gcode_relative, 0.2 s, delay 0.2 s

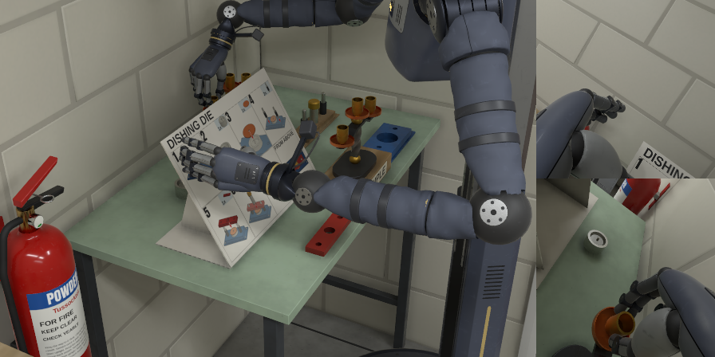R 490 -416 142, 0 0 -100, 65 76 0, 22, tips 15 27 125, 24 64 126, 6 64 126, -10 40 66, -22 39 60. L 477 133 303, 36 -91 -18, -90 -29 -32, 96, tips 15 12 123, 21 -106 124, 4 -106 125, -13 -107 122, -28 -104 102. Base. Camera 451 1397 989, -5 -86 -51, -100 6 -2

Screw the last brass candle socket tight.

T1 G91 G1 X0.2 Y-0.4 Z-0.4 A0.0 B0.1 C-23.1 S5.5
T1 M100 (thumb) 0.3 0.9 -0.2
T1 M100 (index) 0.0 -1.2 -0.7
T1 M100 (middle) -0.4 -1.5 -0.3
T1 M100 (ring) 0.1 -0.1 -1.7
T1 M100 (little) 0.5 0.6 -1.7
